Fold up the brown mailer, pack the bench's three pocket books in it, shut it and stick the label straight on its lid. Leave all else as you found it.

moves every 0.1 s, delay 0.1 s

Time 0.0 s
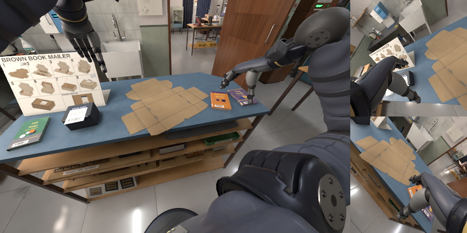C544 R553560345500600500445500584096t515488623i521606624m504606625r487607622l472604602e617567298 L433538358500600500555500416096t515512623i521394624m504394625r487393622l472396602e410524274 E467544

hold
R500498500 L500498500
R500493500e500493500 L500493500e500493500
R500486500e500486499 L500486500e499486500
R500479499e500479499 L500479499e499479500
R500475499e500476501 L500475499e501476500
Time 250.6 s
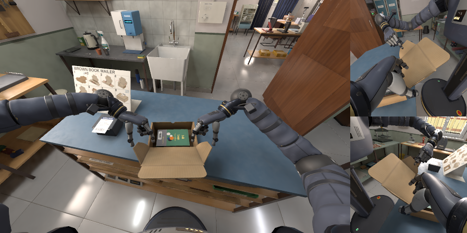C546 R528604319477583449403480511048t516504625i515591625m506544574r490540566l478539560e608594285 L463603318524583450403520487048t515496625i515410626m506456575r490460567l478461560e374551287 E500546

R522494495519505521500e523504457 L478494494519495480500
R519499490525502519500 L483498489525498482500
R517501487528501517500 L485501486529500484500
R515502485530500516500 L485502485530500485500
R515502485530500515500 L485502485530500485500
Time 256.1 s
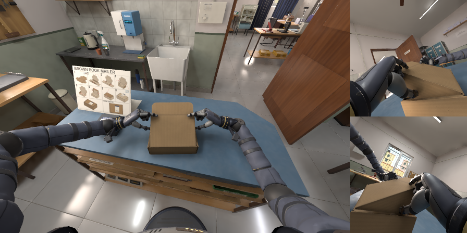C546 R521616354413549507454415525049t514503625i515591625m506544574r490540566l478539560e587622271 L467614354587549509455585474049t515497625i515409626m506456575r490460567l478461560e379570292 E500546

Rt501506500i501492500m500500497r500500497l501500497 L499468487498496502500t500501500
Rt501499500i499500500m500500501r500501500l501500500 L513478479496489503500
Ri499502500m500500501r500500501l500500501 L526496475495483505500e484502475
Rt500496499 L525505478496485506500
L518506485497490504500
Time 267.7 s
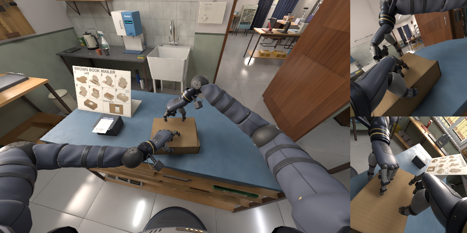C546 R497613356500600500400500498049t515503624i515590625m506544574r490540566l479539560e578587310 L497627332551582528460551424044t516493625i515413626m506456574r490459566l479460559e384584292 E500546

Lt499502500i499499500
Lt500502500i500497499
Li500497499
L500501501t500502500
R500500499 L500503501499500501500
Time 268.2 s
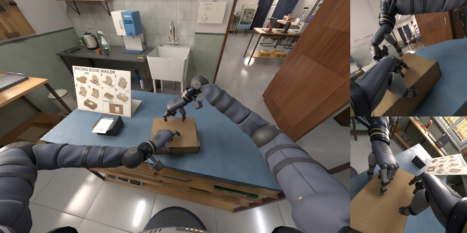C546 R497613356500600500400500498049t515503624i515590625m506544574r490540566l479539560e578587310 L497627331551581528460551424047t515496625i514411625m506456574r490459566l479460559e384584292 E500546

L499503501
L499504501499500501500
L500503502
Li500501501
hold
hold
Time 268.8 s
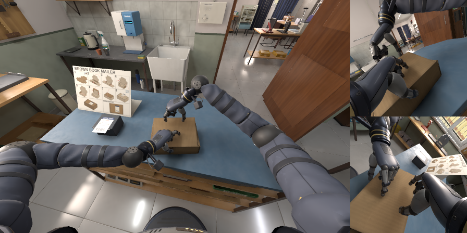C546 R497612356500600500400500498049t515503624i515590625m506544574r490540566l479539560e578587310 L497627332551582527459550424050t515497625i515409625m506456574r490459566l479460559e385583292 E500546

Li500501500
R501500501
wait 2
R500509506 L500501499i499502500
R501518511 L499498497e498492503
R500523510 L498496496e499489504
R500522507 L498493497e499489504
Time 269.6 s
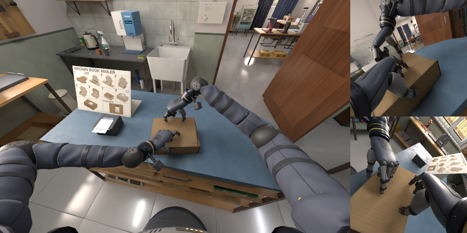C546 R497616358500600500400500498049t515503624i515590625m506544574r490540566l479539560e577588310 L497627331550582527459550423049t515497625i515410626m506456574r490459566l479460559e384582292 E500546

R500520504501500500500 L498489498i500499500e500481508
R500516503 L497485500e501469513
R500513502 L497483502e502461515
R501511501i499501500 L496484502e504461513
R500506501 L497489502e502475507
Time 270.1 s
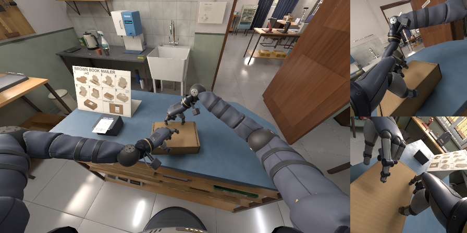C546 R497626360500600500400500498049t515502624i516590625m506544574r490540566l479539560e575591309 L496621330550582527459550423049t515497625i515410626m506456574r490459566l479460559e384569297 E500546

Le501492502
hold
R500501500
R501497500 L496499501501502501500
R507480498500502501500 L478492506505509502500
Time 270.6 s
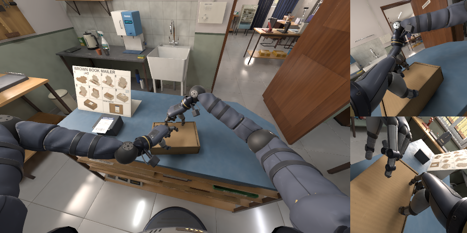C546 R497627360500600500400500498050t515502624i515591625m506544574r490540566l479539560e575592309 L495618331550582527459549423049t515497625i515410626m506456574r490459566l479460559e385563299 E500546

R515461497501505502500i500499500 L459485511508517503500
R525460494501508503500 L451483510509519504500e461482450
R532471491501510503500e519496495 L454484509509519503500e469496452
R537480491501511504500e538498482 L461487509508517504500
R538486492501512505500 L464492509506514506500
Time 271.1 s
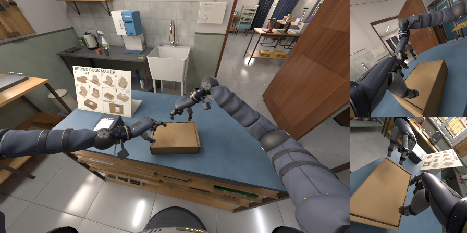C546 R507612358497600502400497509049t515502624i515590625m506544574r490540566l479539560e586590306 L477611336553581524439557445049t515497625i515410626m506456574r490459566l479460559e369558280 E500546

R537488492501512504500 L467492508504513505500
R536487492501512504500 L467489507504513505500
R545485490502514505500 L463485507503515508500
R554482487502517506500 L460482509501516513500
R559481486502518507500 L460480509498516518500
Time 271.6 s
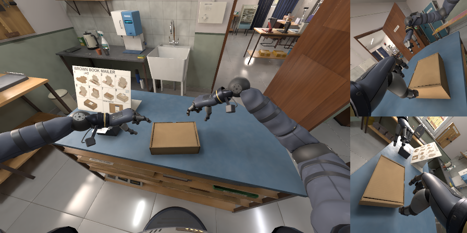C546 R528604353489599507406487532049t515502624i515590625m506544574r490540566l479539560e607588291 L457606340549585518421552468049t515497625i515410626m506456574r490459566l479460559e364563266 E500546

R559481486502518507500 L462481507495515521500
R559481487501518506500 L462481507494513523500e506481519
R552482488501517506500 L465483507494512522500
R530489493501510503500 L479489504496507514500
R510497498 L494497501
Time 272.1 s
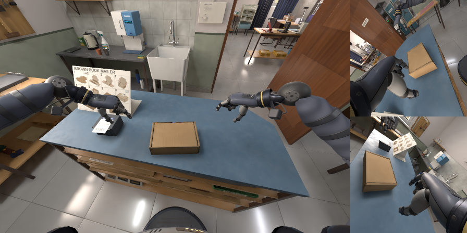C546 R558593346481597516424475560049t515502624i515590625m506544574r490540566l479539560e628577263 L434596343518598503402518489049t515497625i515410626m506456574r490459566l479460559e365555273 E500546

L499501501
hold
R499500500500500500500
hold
L502500499
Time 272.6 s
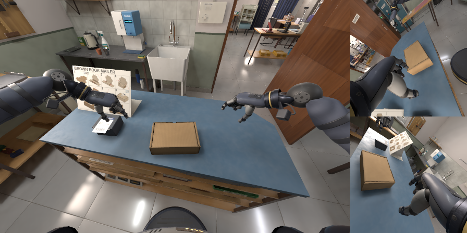C546 R561593346481597517426474562049t515502624i515590625m506544574r490540566l479539560e630575260 L432595343513599501401513491049t515497625i515410626m506456574r490459566l479460559e366555274 E500546

L502500499
hold
hold
hold
Li500499500
Lt500504500i500495500
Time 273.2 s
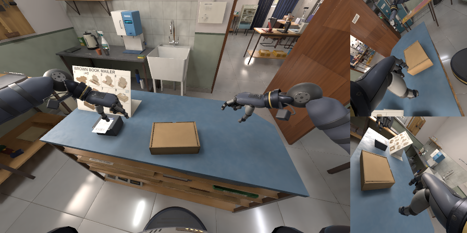C546 R561593346481597517426474562049t515502624i515590625m506544574r490540566l479539560e630575261 L433595343513599501401513491049t515497625i515409626m506456574r490459566l479460559e366555275 E500546

Lt500509500i500490500
Lt500513499i501488498
Lt500511498i501491498
hold
hold
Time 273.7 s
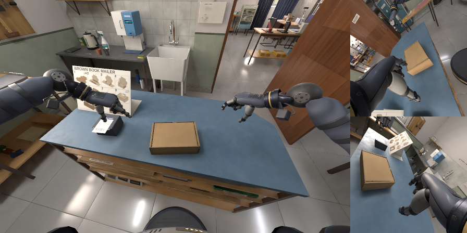C546 R561593346481597517426474562049t515502624i515590625m506544574r490540566l479539560e630575261 L433595343513599501401513491071t515511623i515395624m506456574r490459566l479460559e366555274 E500546

hold
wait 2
L493508499507508504500t500490502i499510502
L485516498515515509500t500483502i499517502
L482516497517518511500t500484501i500516501
L482511497516518511500t500489500i500511500
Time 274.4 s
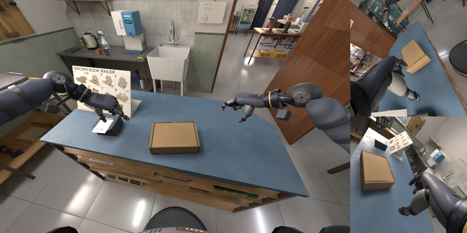C546 R560593346481597517426474562049t515502624i515590625m506544574r490540566l479539560e630575260 L430599343508599511400507503058t515503625i515405626m506456574r490459566l479460559e365555273 E500546

L482505498516518511500t500490500i500511500
L482501499515518511500t500487500i500511500
L482500499514519512500t500488500i500511500
L482501498514520512500t500490500i500505500
L481501498513520512500t500493500i500506500
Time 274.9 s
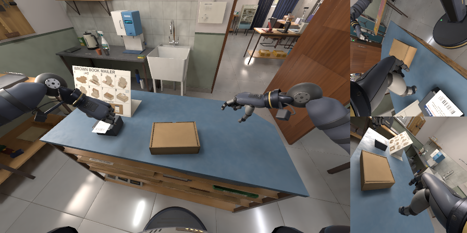C546 R561593346481597517426474562049t515502624i515590625m506544574r490540566l479539560e630575261 L419602344496592539408481535029t515483625i515424626m506456574r490459566l479460559e363555268 E500546

L481501499512519512500t500498500
L482501499512520513500t500499499i500504499
L482501499511520514500t501490498i501512498m500500498r500500498l500500499
L482501499510520514500t500498500i500501500m499500500r499500500l500500501
L482502499509520514500m500500501
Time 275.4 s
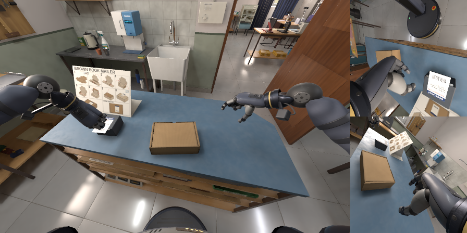C546 R561593346481597517426474562049t515502624i515590625m506544574r490540566l479539560e630575261 L409602344495579561434451558016t515475624i515432625m506456574r490459565l479460559e361555263 E500546

L483505498508521514500r500500501
L483509498508521514500t500502500
L483514498507520515500
L484517498506520515500
L485518498505521515500
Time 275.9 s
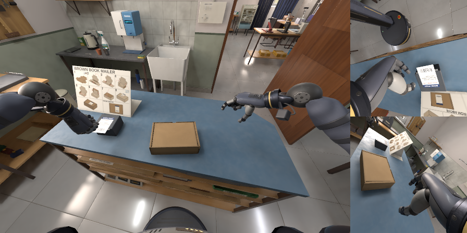C546 R561593346481597517426474562049t515502624i515590625m506544574r490540566l479539560e630575261 L400605344502568573475429566018t515476624i515431625m506456575r490459566l478461560e360555257 E500546

L486517497504519515500
L491511498503512510500
hold
hold
hold
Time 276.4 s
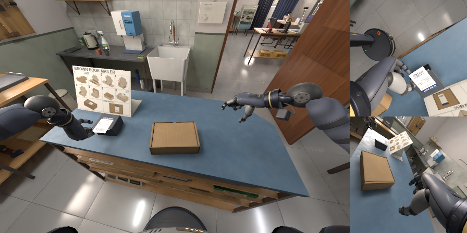C546 R561593346481597517426474562049t515502624i515590625m506544574r490540566l479539560e630575261 L395612343509564577508423563018t515476624i515431625m506456575r490459566l478461560e359556254 E500546

hold
hold
L498500500
hold
hold
hold
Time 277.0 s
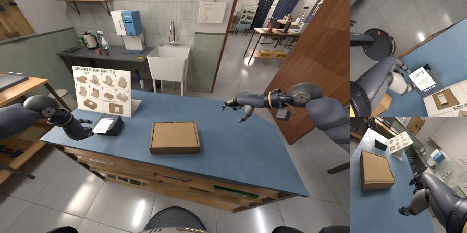C546 R561593346481597517426474562049t515502624i515590625m506544574r490540566l479539560e630575261 L394612343509564576507423563018t515476624i515431625m506456575r490459566l478461560e359556253 E500546

L498517503
L497533506e501503508
L498536507e501502509
L499528507
L501517509
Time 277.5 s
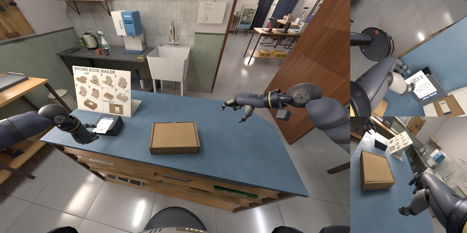C546 R561593346481597517426474562049t515502624i515590625m506544574r490540566l479539560e630575260 L394624345509564576507423563018t515476624i515431625m506456575r490459566l478461560e360557256 E500546

L502508512
L502502515
L502500515
L501499510
hold
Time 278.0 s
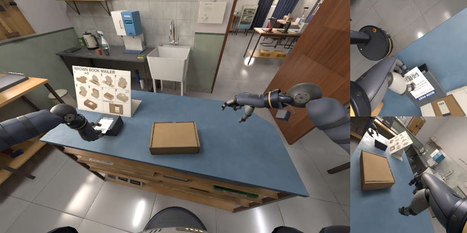C546 R561593346481597517426474562049t515502624i515590625m506544574r490540566l479539560e630575260 L394628352509564576507423564018t515476624i515431625m506456575r490459566l478461560e362559263 E500546

hold
hold
hold
L500499499t500496500i500504500
Lt500495500i500505500
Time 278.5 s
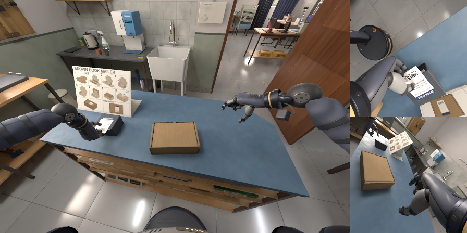C546 R561593346481597517426474562049t515502624i515590625m506544574r490540566l479539560e630575260 L394627353509564576507423563018t515476624i515431625m506456575r490459566l478461560e362559264 E500546

L500498499t500495500i500505500
L499497499t500496500i500505500
L499497498t500496500i500505500
Lt500496500i501505500
L500498499t500496500i501506500
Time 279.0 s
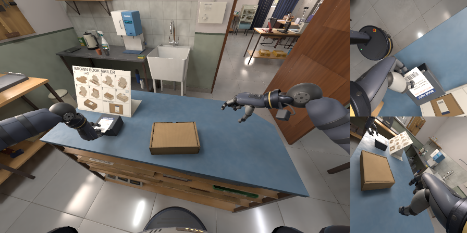C546 R561593346481597517426474562049t515502624i515590625m506544574r490540566l479539560e630575260 L394626352509564576507423563006t515469624i515439626m506456575r490459566l478461560e362559263 E500546

L500498499t500496500i501505500
L500498499t500496500i501506500
L500498498t500496500i501506500
L500498498t500496500
L500496499t500496500i500503499
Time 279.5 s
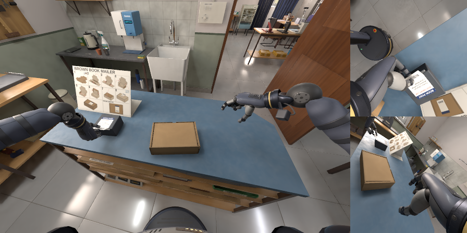C546 R561593346481597517426474562049t515502624i515590625m506544574r490540566l479539560e630575260 L394625351509564576507423563000t515463624i517447626m506456575r490459566l478461560e361558262 E500546

L500490504t500496500
L501484508t500494498i501508497m500500499
L501480511t502481492i504522491m500500497r500500498l501500498
L501478512t504469483i507534481r500500497
L501477514t505465480i508536478m500500497l501500497
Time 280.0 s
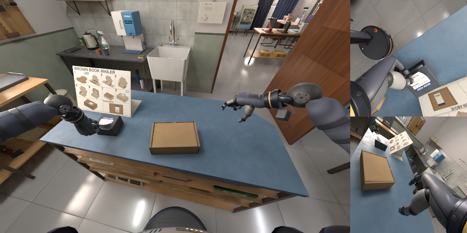C546 R561593346481597517426474562049t515502624i515590625m506544574r490540566l479539560e630575261 L394618355509564577507423563000t515460624i517450625m506456573r490459565l479460559e362558264 E500546

L502475516t505464480i508535478m500500497r500500497
L502470514m500500497r500500497l500500498
L502466511500499500500m500500497r500500497l500500498
L504465507500496499500t506465481m500500497r500500497l500500498
L508466505499490497500e505489511
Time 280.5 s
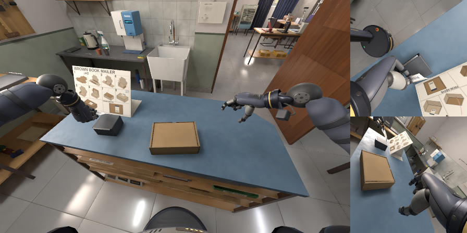C546 R561593346481597517426474562049t515502624i515590625m506544574r490540566l479539560e630575260 L395602361508564577506423564000t514459624i517451625m507456568r490460560l479460555e364555269 E500546

L515472505498481494500m500500497r500499497l500499498e508489517
L521479507497473492500e511490522
Re501499500 L525484508496468492500
L528484507496466492500t507465481m500499498r499499499l500499498
L530486505496466492500
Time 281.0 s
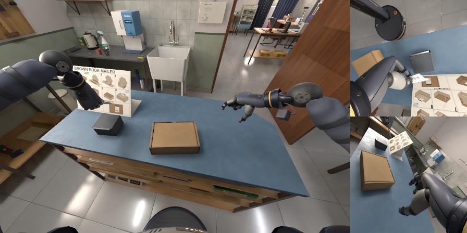C546 R561592346481597517426474562049t515502624i515590625m506544574r490540566l479539560e630575260 L404589364483568571469428562000t514459624i517451625m507456564r490459557l479459553e369550279 E500546

L531488503495465492500
L532492501495465492500r500499499
L533496500495465493500
L535499499495465494500
L536499498495465495500
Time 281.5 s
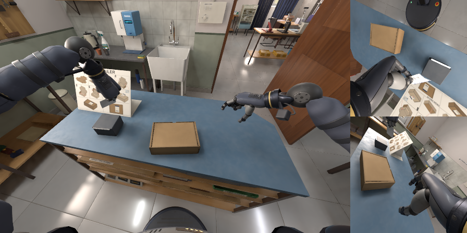C546 R561593346481597517426474562049t515502624i515590625m506544574r490540566l479539560e630575260 L421585364455578543427440533000t514459624i517451625m507455563r490457556l478459551e379547293 E500546

L537499496495465495500e521494520
L538499496495465496500e521491517
L540500495495465496500
L540499495496465497500
L541499494496465497500
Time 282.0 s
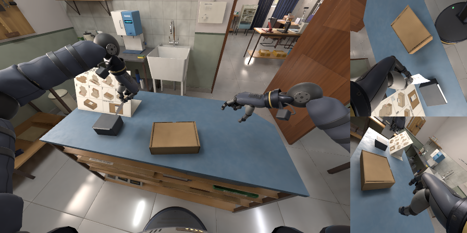C546 R561592346481597517426474562049t515502624i515590625m506544574r490540566l479539560e630575260 L441585361446584501416447485000t514459624i517451625m507455563r490457556l478459551e391543304 E500546

L542500494496465498500
L542502494496464498500
L542504494496464499500e526496514
L543508494496465499500e525496512
L543511494497465499500
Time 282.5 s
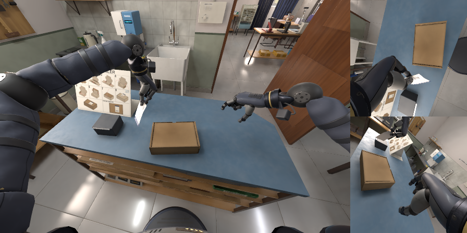C546 R560592346481597517426474562049t515502624i515590625m506544574r490540566l479539560e630575260 L465586356461584462440446441000t514459624i517451625m507455563r490457556l478459551e404542312 E500546

L542512494498464500500t508465481
L542512494498464501500
L541509494498464501500
L538505494499466501500
L524502496500479501500
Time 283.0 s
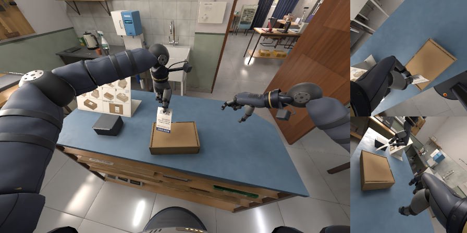C546 R560593346481597517426474562049t515502624i515590625m506544574r490540566l479539560e630575260 L488592352493582443489443419000t514459624i517451625m507455563r490457556l478459551e418543317 E500546

L508500499500492500500
hold
L498500500
R497502499501499499500t500502499i500497496 L499501499500500500500
R484510493505491495500t501507494i501488483 L501506497500497502500e501498500
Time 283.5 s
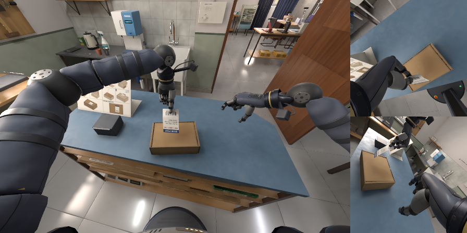C546 R561593346481597517426474562049t515503624i515590625m506544574r490540566l479539560e630575260 L493592351500582442500442418000t514459624i517451625m507455563r490457556l478459551e422543318 E500546

R468518486510483490500t501512485i501489483 L501511495500493505500e505497501
R459521483512480487500t500510484i501491488 L500513493500492506500
R458522483513479486500t500510489i500497497 L499514493500492506500
R459522483513479486500t500503496i501496500 L499514494499491506500
R459521483513479487500t500503499 L500514494499491506500t509465480
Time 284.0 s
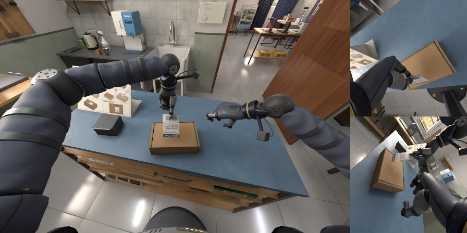C546 R543603339493595531406483530026t516518607i516575608m506544574r490540566l479539560e626581266 L493598348500582442516443419000t514459624i517451625m507455563r490457556l478459551e424543319 E500546

R460522483512479487500t500502499i500498499 L501513494500492505500
R463521484511480487500t501507498i501495498m500500497r500501498l500500498 L500513494500492505500
R476512490507488492500t500500499i500498500m500499500r500501500l501500500 L499508496500495504500
R491503497503496498500t500502500i500496500m500500499r500500499l500500499
R500500499t500498501i499503501m500500502r500500501l500500501
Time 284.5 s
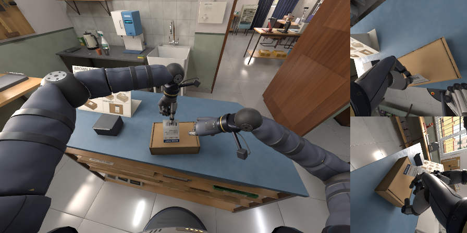C546 R526612333500588547400500499019t516522605i517570607m506543573r490541565l479539559e617590276 L493604345501581442531445423000t515459624i517451625m507455563r490457556l478459551e427544319 E500546

hold
Rm500500501r500500501
hold
hold
hold
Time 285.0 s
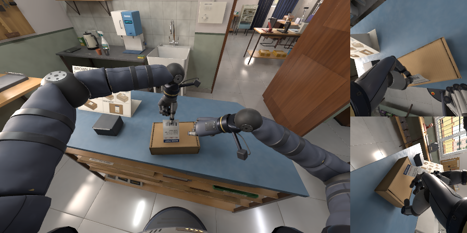C546 R526612332499588547400500499022t517521606i517573608m506543574r490540566l478539559e617591276 L493604346500581442531445423000t515459624i517451625m507455563r490457556l478459551e427544319 E500546

R500500500
hold
hold
R485507499 L500509502
R471514499 L501517504500501500500
R471513501 L500519509
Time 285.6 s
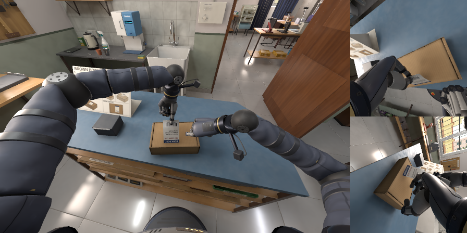C546 R520615333499588547400500499022t517521606i517573608m506543574r490540566l478539559e612595280 L493608347500581442530445422000t515459624i517451625m507455563r490457556l478459551e427546320 E500546

R479509502 L499516514
R483507502 L499516514
R483507502 L500516512
R482506502 L500517511
R482507502 L499518510e506508501
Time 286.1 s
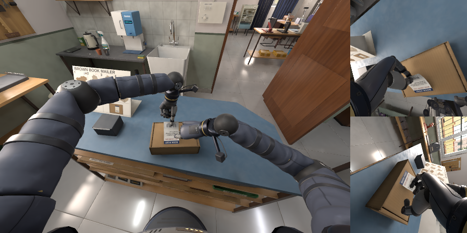C546 R510619334499588547400500499022t517521606i517573608m506543574r490540566l478539559e605599284 L493616353500581442530444422000t515459624i517451625m507455563r490457556l478459551e430551321 E500546

R483507502 L499520507e505508501
R482507502 L500519505t510465480e503508499
R479510503 L501512502
R476514505
R476515505
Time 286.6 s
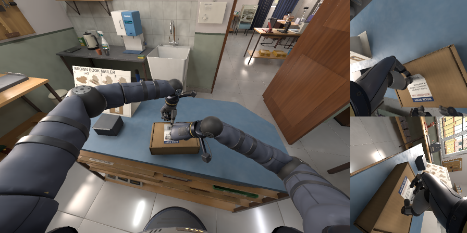C546 R499625336499588547400500499022t517521606i517573608m506543574r490540566l478539559e594605289 L493624356500581442530444422000t515459624i517451625m507455563r490457556l478459551e433555321 E500546

R480514504
R489513502
R497512501
R501507500
hold
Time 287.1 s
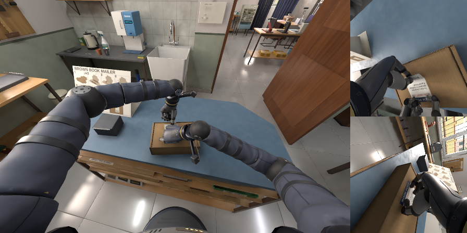C546 R493630337499588547400499499022t516521606i517573607m506543574r490540566l478539559e589608290 L493624356500581442530445422000t515459624i517451625m507455563r490457556l478459551e433555321 E500546

R501504500i500500501 L500500501
hold
Lt508473487i506527486
Lt503490497i502510496
Ri500500502 Lt500501500i500499500
Lt500502500i500498501
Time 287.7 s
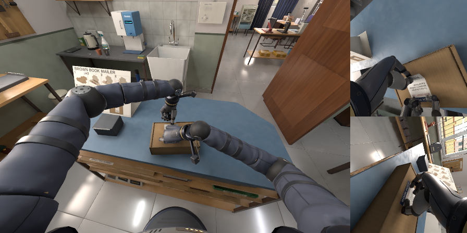C546 R493630337499588548400499499022t516521606i517573607m506543574r490540566l478539559e589608290 L493624356500581442530445422000t515460624i517451625m507455563r490457556l478459551e433555321 E500546

Rt501500501 Lt500503500i499497500
Lt500504500i499497500
L500500501t500512500i498485499m500501505r500500503l500500503
Lt500518500i498474498m500503505r500501504l500501503
Lt501513500i499474497m500501506r500502507l501502506
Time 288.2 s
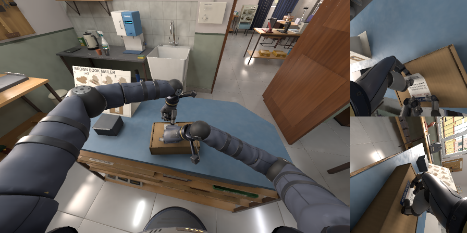C546 R493630337498588548400499499021t516521606i517573608m506543574r490540566l478539559e589608290 L493624356500581442530445422001t514466624i516444625m507456564r490458557l478459552e433555321 E500546

Li499480497m500499504l500501503
Li499486499m500499505r500499503l500500503
Li499489501m500500504r500500502l500500502
Lr500500502
Li499491502
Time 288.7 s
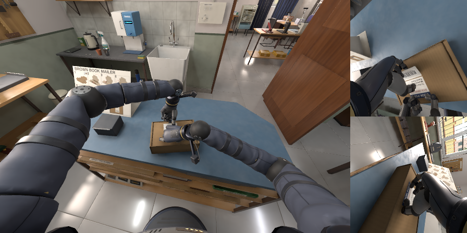C546 R493630338498588548400499499021t516521607i516573608m506543574r490540566l478539559e589608290 L493624355500581442530444422024t515479624i515425622m507457573r490459564l478460558e433555321 E500546

L498501503501500500500i499492502r500501501l501500501
Rt501499500 L499499504502503498500i499493503
L499497505504506496500l500501501
L499497505505507495500i500496502
L499498505506508495500i500499501
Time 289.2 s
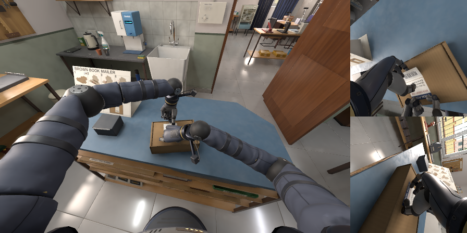C546 R493630337498588548400499499022t516521606i517572608m506543574r490540566l478539559e589608290 L493623357500583445525446419026t515479624i514421625m507457574r490460566l479461559e431555321 E500546

Ri500501501 L500498505506509495500i500502500
L500498505506509495500i501507499l501500500
L500498505506508495500i501507499
Ri500502501 L499498505506507495500
L500499503504505497500i500503500
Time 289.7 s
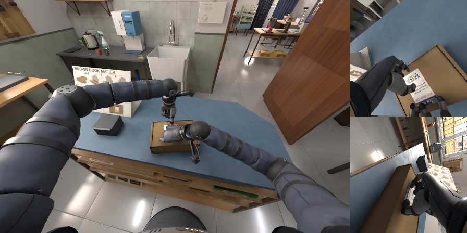C546 R493630337498588548400499499022t516521606i517572608m506543574r490540566l478539559e589608290 L493622360500589454507455411023t515479624i515425625m507457574r490460566l479461560e425554320 E500546

Rt502500501
hold
R501504499
R502501499
R507487498 L499500499503500500500
